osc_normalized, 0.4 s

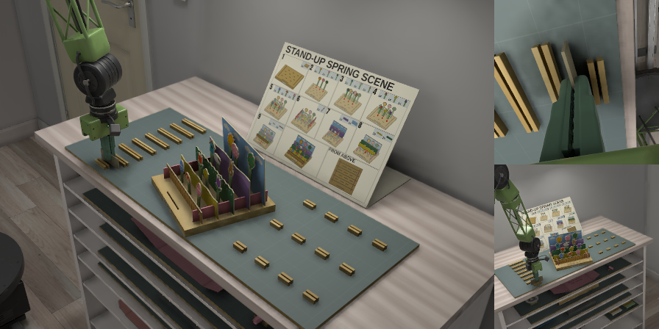R 731 -21 20, 0 0 -100, -46 -89 0, 1. Base. Camera 1442 -1122 806, -25 81 -53, 95 30 1

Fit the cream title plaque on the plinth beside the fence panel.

[0.016, -0.008, 0.124, 0.000, 0.001, 0.028, 1.00, 0.000, 0.000, 0.000]
